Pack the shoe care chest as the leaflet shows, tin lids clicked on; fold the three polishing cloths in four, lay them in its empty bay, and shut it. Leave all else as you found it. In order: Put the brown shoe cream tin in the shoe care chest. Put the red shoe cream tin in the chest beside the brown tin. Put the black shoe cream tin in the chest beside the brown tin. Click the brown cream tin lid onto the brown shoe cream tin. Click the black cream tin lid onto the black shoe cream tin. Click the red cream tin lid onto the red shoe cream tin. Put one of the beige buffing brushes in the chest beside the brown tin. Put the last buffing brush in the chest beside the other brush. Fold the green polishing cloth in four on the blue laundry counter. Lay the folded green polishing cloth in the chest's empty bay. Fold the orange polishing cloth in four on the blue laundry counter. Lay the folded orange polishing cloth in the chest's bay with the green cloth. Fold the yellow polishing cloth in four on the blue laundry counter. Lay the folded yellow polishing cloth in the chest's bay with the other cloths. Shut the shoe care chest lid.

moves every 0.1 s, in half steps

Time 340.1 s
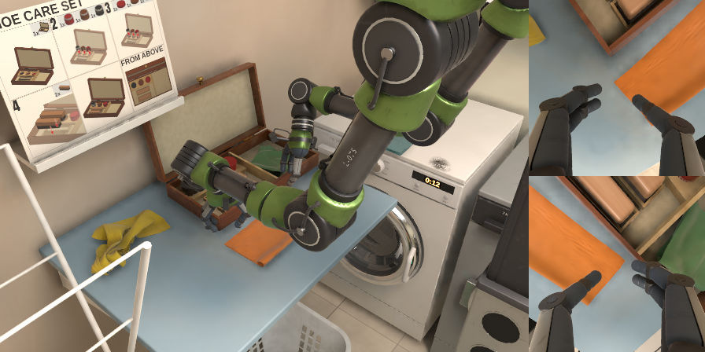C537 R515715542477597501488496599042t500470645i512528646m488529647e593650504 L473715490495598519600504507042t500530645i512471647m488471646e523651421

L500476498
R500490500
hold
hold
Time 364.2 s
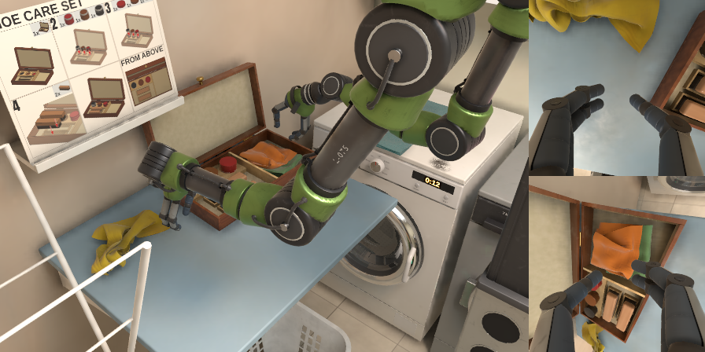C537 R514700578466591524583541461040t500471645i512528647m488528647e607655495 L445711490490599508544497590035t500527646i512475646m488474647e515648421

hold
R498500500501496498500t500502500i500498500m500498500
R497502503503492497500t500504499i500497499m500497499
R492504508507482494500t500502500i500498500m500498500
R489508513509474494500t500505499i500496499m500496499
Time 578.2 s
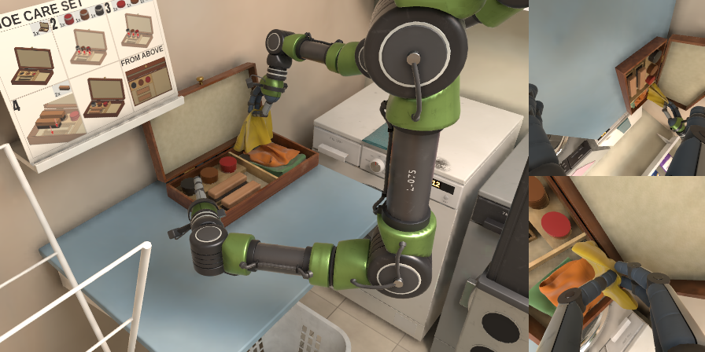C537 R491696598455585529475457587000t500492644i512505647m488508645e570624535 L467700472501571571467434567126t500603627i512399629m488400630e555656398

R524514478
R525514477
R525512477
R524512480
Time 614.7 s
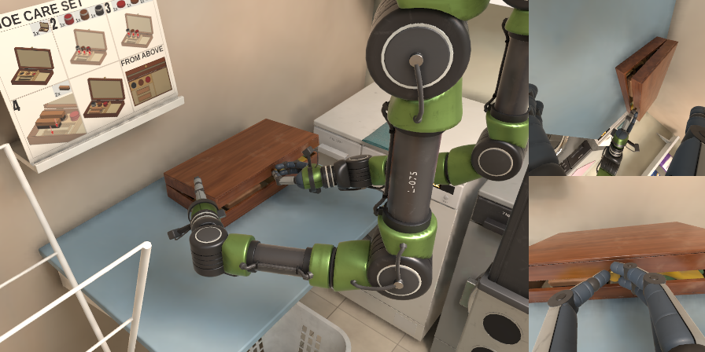C537 R509712541429528564567500574005t500482644i512500646m488509646e626656479 L467700471501571571467434567126t500603627i512399629m488400630e554656398

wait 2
R496498511500502502500
R498502509502502501500t500508497i500503501m500490495
R498506509503502503500t500505498m500492496
R498510509
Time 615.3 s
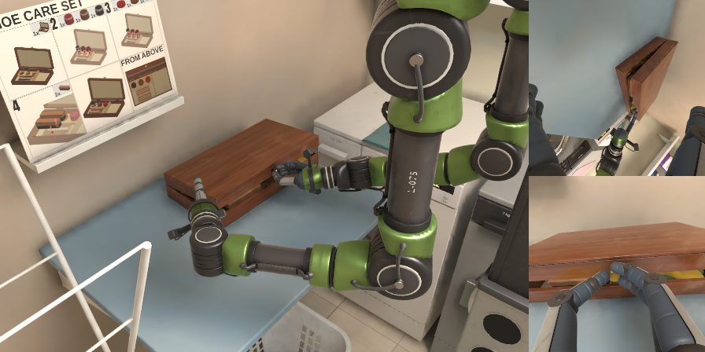C537 R509713541429527565567500574005t500482644i512500646m488508646e626656479 L467699471501571571467434567126t500603627i512399629m488400630e554656398

R499510506
R499508506
R499510504
R499510504502502501500m500493498
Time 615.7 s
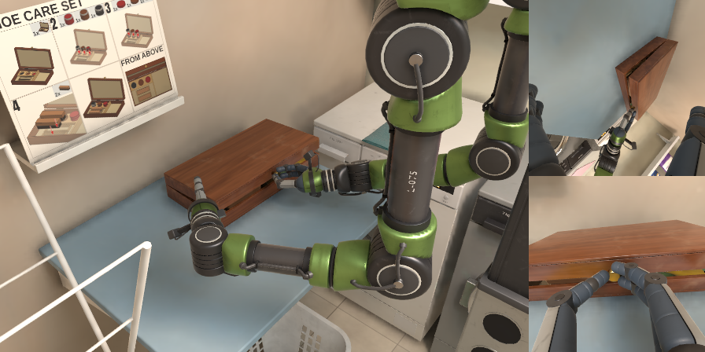C537 R510715541429527565568500574006t500481644i512502646m488508645e625656480 L467700472501571571467434567126t500603627i512399629m488400630e554656398

R499510504
R497508507t500504499m500495498
R497508507
R497508507500500502500
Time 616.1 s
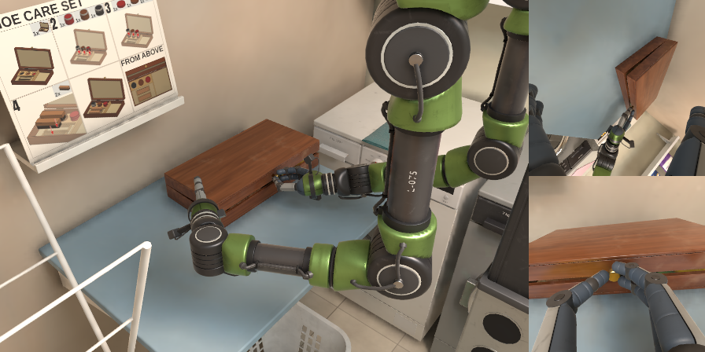C537 R510717541429526565568500574007t500481644i512502646m488508646e624656480 L467700472501571571467434567126t500603627i512399629m488400630e554656398

R497508507
R497510507502500501500
R497508505
R497510505
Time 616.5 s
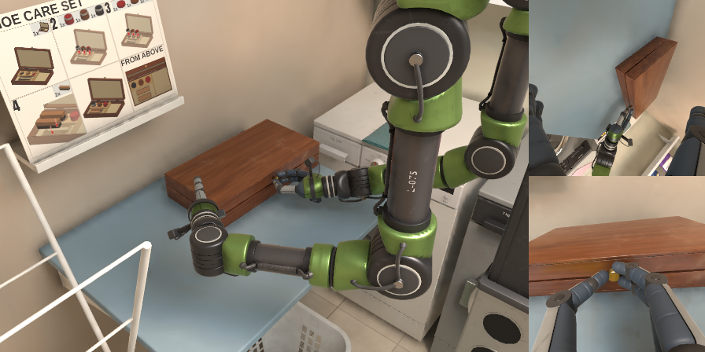C537 R510719540429525565567500574007t500481644i512502646m488508645e623656481 L467700472501571571467434567126t500603627i512399629m488400630e554656398

R497508505500502502500
hold
hold
R497502507
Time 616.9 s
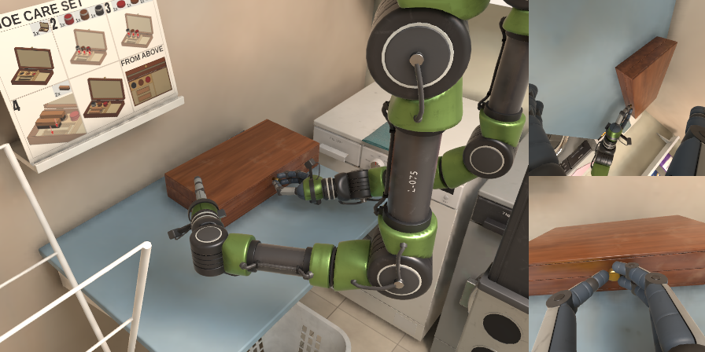C537 R510720540429524566568500574007t500481644i512503646m488508645e622656481 L468699471501571571467434567126t500603627i512399629m488400630e554656398

hold
R500500500500500500500t500505499m500496499
hold
hold
hold
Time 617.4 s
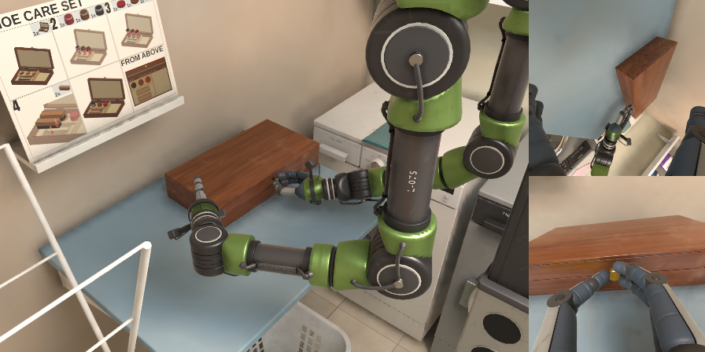C537 R510720540428524565568500574007t500481644i512503647m488509646e622656481 L467700472501571571467434567126t500603627i512399629m488400630e554656398

Ri500499499
hold
R502500500
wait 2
Ri500498499
Rt500503499
R500498502t500501500i500499500m500498499
R499500504t500499500i500501500m500501500
Rt500498500i500502500m500502500
Rt500497500i500504500m500503500
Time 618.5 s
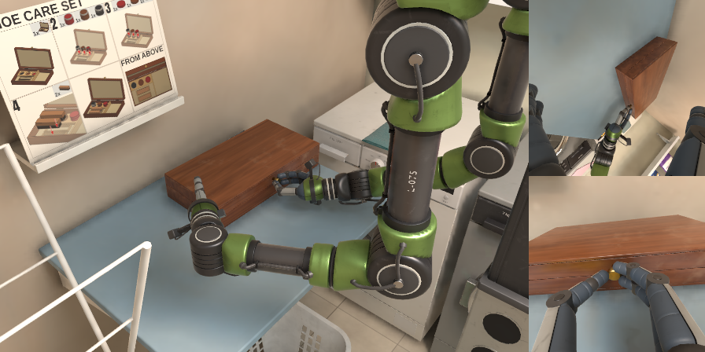C537 R510720540428524566568500574009t500480644i512504646m488509646e622656481 L467700472501571571467434567126t500603627i512399629m488400630e554656398

Rt500496500i500505500m500505500
Rt500490501i500516501m500514501
Rt500481501i500531500m500521501
Rt500475501i500534500m500527501
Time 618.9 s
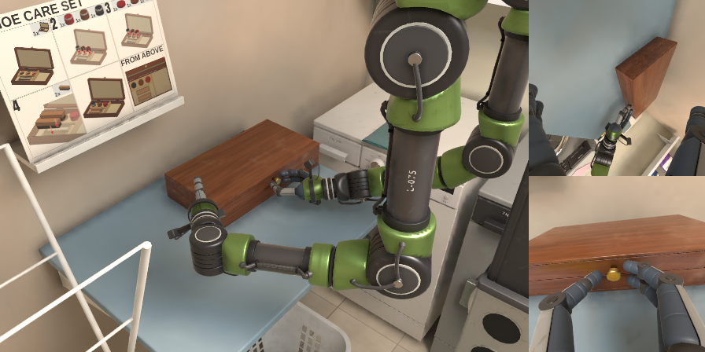C537 R510720541429524566568500574040t500466645i512524647m488525647e622656481 L467700472502571571467434567126t500603627i512399629m488400630e554656398

Rt500472501i500533500m500528500
Rt500472500i500529499m500529499
Rt500472500i500527500m500529499
Rt500482500i500527500m500525500
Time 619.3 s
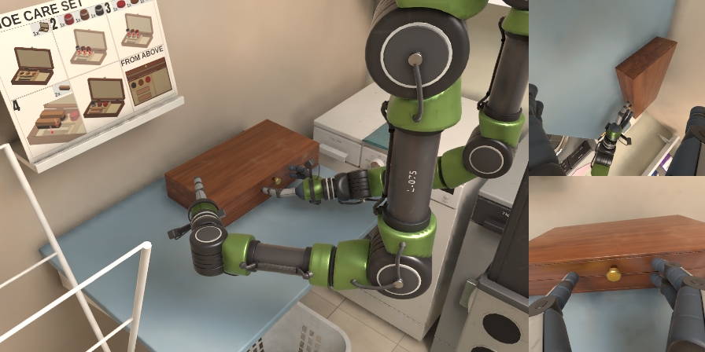C537 R510720541429524566568500574110t500432646i512560647m488559647e622656481 L467700472501571571467434567126t500603627i512399629m488400630e554656398

Rt500489499
Rm500511499
hold
hold
Rm500501500
